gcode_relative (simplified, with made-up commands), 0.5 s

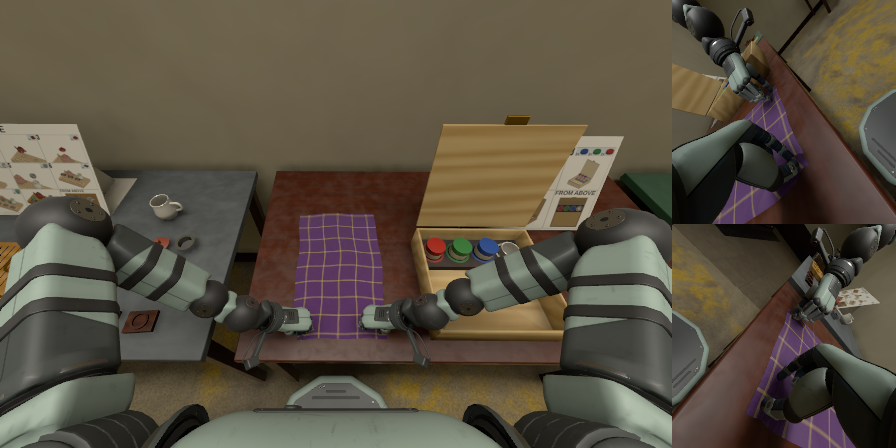R 299 -93 812, 1 0 -100, 23 97 0, 18, tips 12 16 105, 12 57 105, 5 37 62, -8 34 55. L 294 88 810, 0 -1 -100, -21 98 -1, 0, tips 14 -34 101, 14 -46 102, 5 -36 57, -8 -34 51. Base. Head 0 53. Camera 127 0 1492, 60 0 -80, 0 -100 0

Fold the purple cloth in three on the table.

T1 G91 G1 X1.3 Y5.4 Z0.1 A0.0 B0.0 C0.0 S13.4
T1 M100 (index) 0.5 -6.7 0.1
T2 G91 G1 X1.0 Y-5.8 Z-0.4
T2 M100 (thumb) 0.0 -2.3 -0.6
T2 M100 (index) 0.4 3.8 -1.2
T2 M100 (middle) 0.1 -0.5 -1.9
T2 M100 (ring) 0.0 -0.5 -2.5
